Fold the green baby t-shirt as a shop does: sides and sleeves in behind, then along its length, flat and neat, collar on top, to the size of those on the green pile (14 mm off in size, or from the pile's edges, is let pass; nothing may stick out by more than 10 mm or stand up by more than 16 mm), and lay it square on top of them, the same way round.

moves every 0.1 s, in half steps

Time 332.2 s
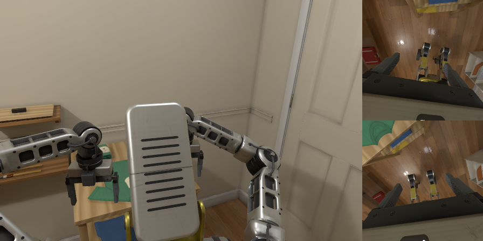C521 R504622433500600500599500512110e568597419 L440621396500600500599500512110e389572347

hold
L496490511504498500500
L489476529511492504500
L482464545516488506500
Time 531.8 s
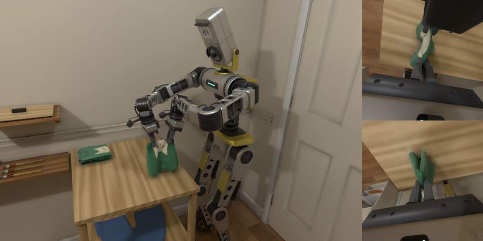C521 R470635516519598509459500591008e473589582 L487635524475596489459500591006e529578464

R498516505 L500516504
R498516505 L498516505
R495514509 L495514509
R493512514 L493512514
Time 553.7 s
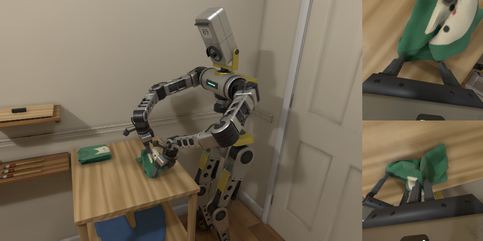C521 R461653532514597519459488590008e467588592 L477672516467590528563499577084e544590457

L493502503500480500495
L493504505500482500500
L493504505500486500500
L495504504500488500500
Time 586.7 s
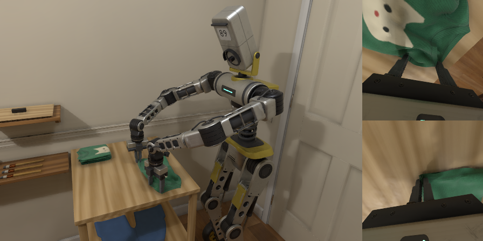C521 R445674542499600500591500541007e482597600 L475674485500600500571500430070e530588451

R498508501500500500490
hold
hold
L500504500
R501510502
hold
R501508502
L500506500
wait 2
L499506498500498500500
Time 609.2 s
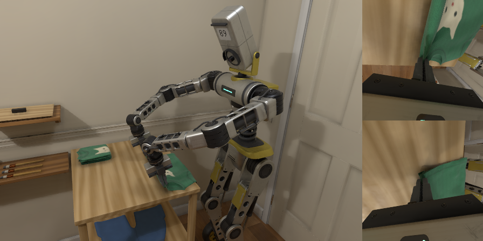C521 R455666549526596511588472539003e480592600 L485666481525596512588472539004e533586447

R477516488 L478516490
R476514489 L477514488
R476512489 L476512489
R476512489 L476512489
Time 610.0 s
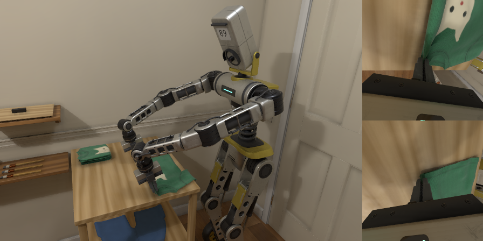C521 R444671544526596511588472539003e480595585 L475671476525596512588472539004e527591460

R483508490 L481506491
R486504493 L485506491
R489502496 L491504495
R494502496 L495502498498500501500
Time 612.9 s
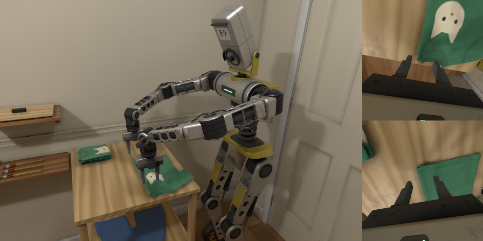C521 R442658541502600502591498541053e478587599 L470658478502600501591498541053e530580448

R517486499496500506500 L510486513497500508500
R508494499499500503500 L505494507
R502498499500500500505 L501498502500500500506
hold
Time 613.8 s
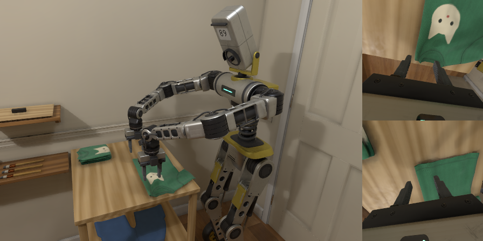C521 R444656541500600500591500541055e479587602 L472656479500600500591500541056e531578446

R509502505 L507502501
R517504510500500500496 L515504504500500500496
R529506516 L528506510
R539508520500500500497 L539508514500500500496
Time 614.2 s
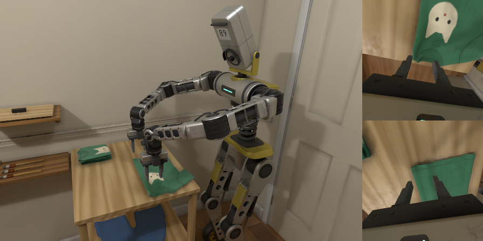C521 R447657543500600500591500541051e480587605 L475657480500600500591500541052e533578444

R548510525 L547512517
R554512529499500498496 L549514518499500498497e513496484
R554514529 L550514520
R551514526e513500536 L549514518502500499497
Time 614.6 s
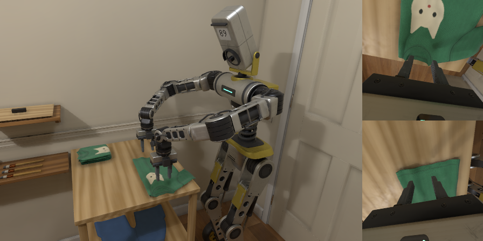C521 R459660548500600500591500541044e483588615 L485660484500600499591500541045e535577440

R544514522e510496528 L543516514
R537514519500502500496 L535516511
R528516514 L526516510
R523518512 L521516508500502500496
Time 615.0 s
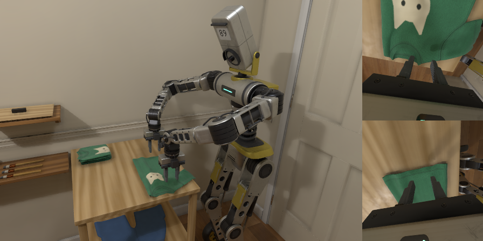C521 R467663552500600500591501540040e485588620 L494663487500600500591500541042e538579438

R519520509 L519520505
R515522509500500500496 L518522505
R515522509 L515522504
R514520507 L513518505
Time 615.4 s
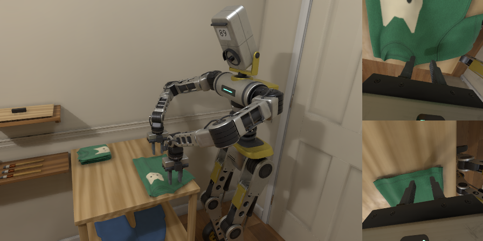C521 R471667554500600500591500540036e486590622 L497668488500600500592500540038e538581437

R511514504 L510514502
R505510502 L505510502500498500503
hold
hold
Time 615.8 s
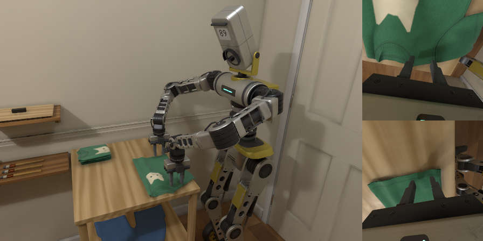C521 R472670555500600500591500540036e487591622 L499670488500600500591500541041e539583438

R500500500 L500500500500502500495
hold
hold
hold
R500502500503500501500 L500502500
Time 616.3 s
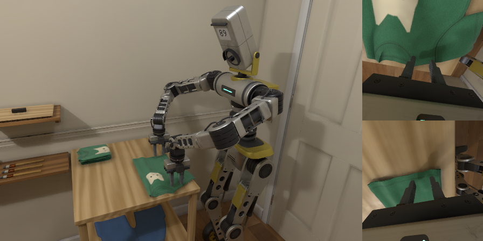C521 R472670555500600500591500540036e487591622 L499670488500600500592500540036e539583438

R498506501505498502500 L500506500
R498508501508498503500 L500510500499498498500
R498508501511500504500 L500510500
R498510501511500504500 L500510500
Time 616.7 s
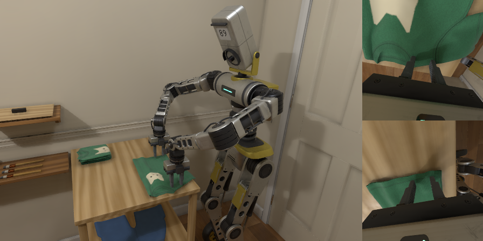C521 R472671555498600506591500541036e486592619 L499672488501600500591499541036e538584438

R497510499511500504500 L500510500
R498510501509500505500 L501508502
R500506500506500504500 L501508502
hold
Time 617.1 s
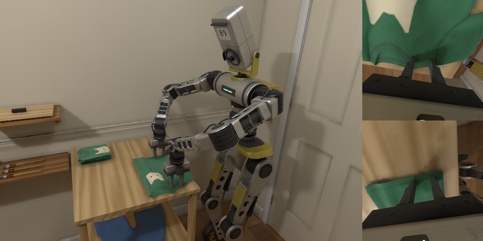C521 R472673555495599512591500541036e485594616 L499674488501600500591499541036e538585439

R500502500502500499500
hold
hold
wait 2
R500502500 L500502500
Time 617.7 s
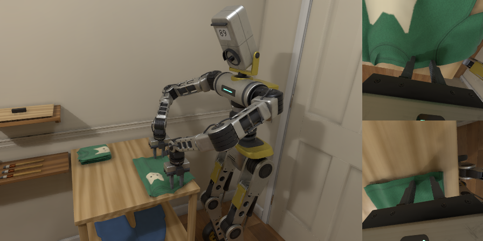C521 R472674555495599513591499541036e485594615 L499674488501600500591499541036e538585439

R500504500
R500506500 L500504500
R500506500
R500506500 L500504500
hold
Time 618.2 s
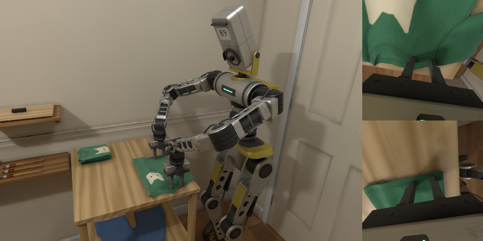C521 R472674555495599513591500541036e485594615 L499674488500600500591500541036e538585439

hold
L500506500
L500506500500500500500
hold
L500504500
hold
hold
L500506500
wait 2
R498508501
R498508501500500500494 L500506500500500500495
R501506502
hold
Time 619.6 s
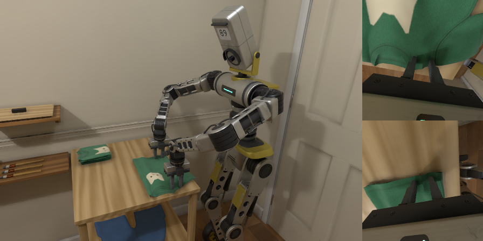C521 R472674555494599512591500541030e485594615 L499674488500600500591500541031e538585439

R501508502
R501508502502500499495 L500508500500500500494
hold
hold
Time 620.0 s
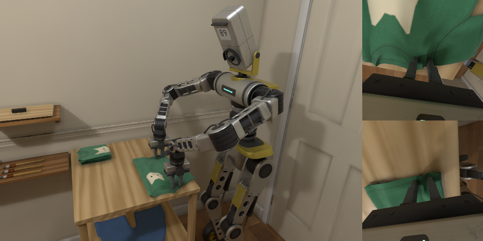C521 R472674555494599513591500541026e485594615 L499674488500600500591500541025e538585439

L502506499
R501508502500500500494 L502506499499500498495
hold
R501506502 L500508500
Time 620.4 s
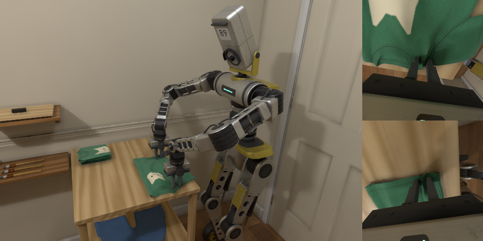C521 R472674555494599513591500541020e485594615 L499674488500600499591500541020e538585439

hold
R501508502500500500495 L502506499500500500495
hold
hold
L502508499
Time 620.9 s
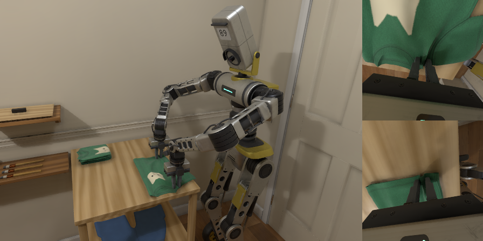C521 R472674555494599512591500541015e485594615 L499674489500600499591501541015e538585439

R501508502502500499495 L502508499501498497495
hold
L502508499500500500500
R501506502
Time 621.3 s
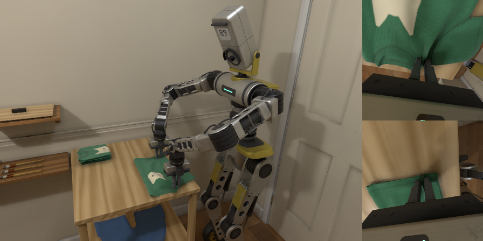C521 R472674555494599513591500541011e485594615 L499674489500600500591500541011e538586439

R501506502500500500497 L502508499499500498497
R501508502500500500497 L502506499499500498497
hold
hold
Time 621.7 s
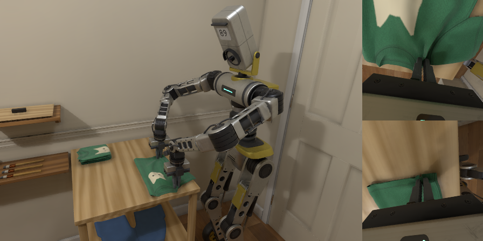C521 R472674555494599513591500541006e485594615 L499674489500600500591500541006e538586439

R499506503501500497495 L501506497499500498495
hold
R501508502 L502508499
hold
L502506499
hold
R501506502
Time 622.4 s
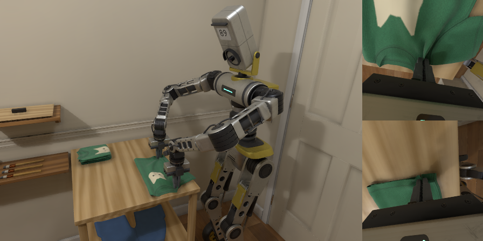C521 R472674555495599513591500541004e485594615 L499674489500600499591500541004e538586439

L502508499
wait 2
R499502503500500500500 L501502497
R498496501 L499496498
R496488502 L497484497
R496478500 L496472495
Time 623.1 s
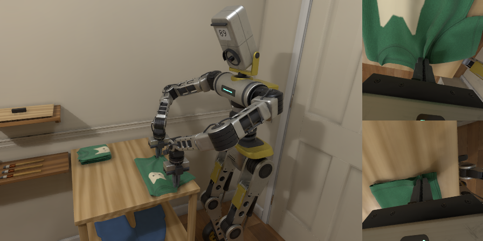C521 R471672556495599513591500541004e485594616 L498672488500600499591500541004e538585439

R496472500498502501500 L494466496
R495470498497502499500 L492464497499500498500
R493472499 L491462495497500499500
R493474499499500498500 L491464493497502499500
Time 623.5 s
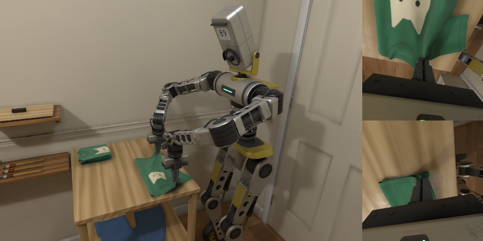C521 R470667555495599511592500540004e485591617 L497665487501600498591500541004e538580437

R492476497497502499500 L488464492497502499500
R491476495 L483466492497502499500
R489478494497502499500 L478466490497502497500
R487480495495504498500 L474464490497504497500
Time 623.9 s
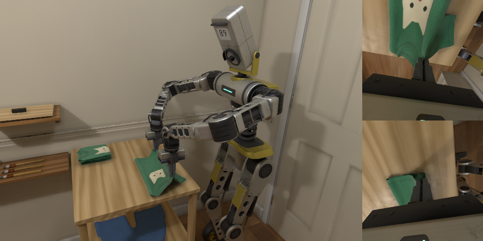C521 R468661554496599509592500539004e484589618 L493657485502600496592499539004e537576438

R487480495495506498500 L471464489496504500500
R486480493497504497500 L471466489496504500500e486478513
R486482493497504499500 L471470489497504499500e488480512
R486486493497504499500 L471474489497504499500e490486511
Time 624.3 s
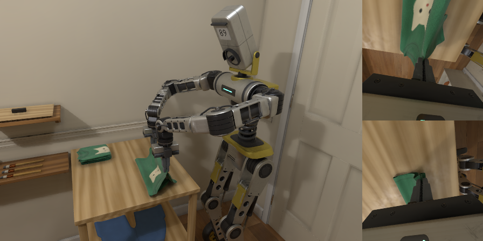C521 R465657553498600506594500535004e484587618 L486649483503600493593500536004e535572440

R486486493498504501500 L472480490498504501500e490490511
R484486494499504503500 L472484490496504502500
R483488492499504503500 L473484488497504503500
R483490492497504503500 L471484489498504505500
